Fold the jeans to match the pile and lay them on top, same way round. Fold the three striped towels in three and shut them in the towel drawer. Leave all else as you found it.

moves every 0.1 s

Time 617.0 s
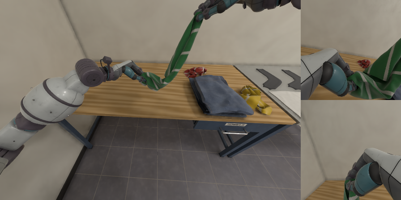C543 R546509373421557524505468595000t520548653i530565655m506559654e661531258 L489571370580560504494515401000t522455654i531437655m505440654e361593279 E505545

R506532498497501495500e504503491 L472488503501499505500
R506530498497502495500e504502491 L473488503501499505500
R506531498497502495500 L473487503501500505500
R506530498497501495500 L473486503501500505500
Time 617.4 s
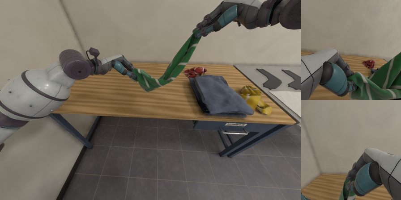C543 R548521372425562523505471595000t520548653i530565655m506559654e663532255 L479566371576564506494516401000t522455654i531437655m505440654e353585276 E505545

R506532498497501495500 L473487503500499504500
R505532498497501495500 L473487503500499504500
R504532498497501495500 L474486504501500505500
R504531498497501495500 L474485504501500505500e487478493
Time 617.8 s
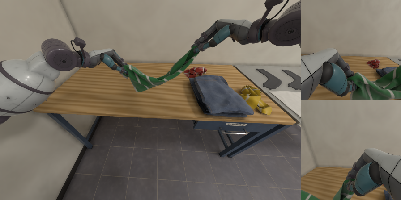C543 R551536371431569521505475597000t520548653i530565655m506559654e664535252 L466560372571570507494517402000t522455654i531437655m505440654e347576273 E505545

R504531499497502496500 L474486503501499505500
R504531499497502495500e502503496 L474486503501499505500
R503531499497501495500e501502498 L476486503501499505500
R502524499497501496500 L481488503501500504500
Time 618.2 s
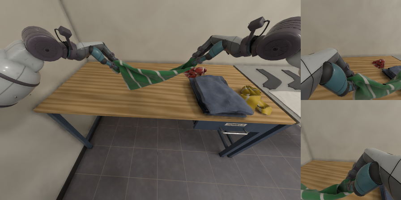C543 R553548371435573520505478597000t520548653i530565655m506559654e664537251 L456555374567574509494518402000t522455654i531437655m505440654e343568269 E505545

R502517500 L488492502500500503500
R501507500 L494495501
L498499500
hold
